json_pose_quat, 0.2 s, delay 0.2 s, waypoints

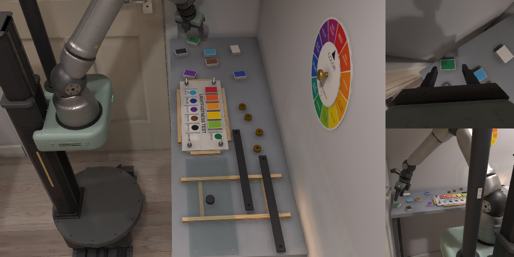R 465 407 69, 18 35 -92, 89 -45 1, 61. Base. Camera 406 -1027 1103, 3 66 -75, 100 -4 0
{"arm": {"position": [0.465, 0.407, 0.069], "rotation": [0.102, -0.833, -0.515, -0.173], "gripper": 0.061}, "base": [0.000, 0.000, 0.000]}

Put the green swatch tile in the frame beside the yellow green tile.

{"arm": {"position": [0.464, 0.418, 0.042], "rotation": [0.108, -0.836, -0.508, -0.179]}}
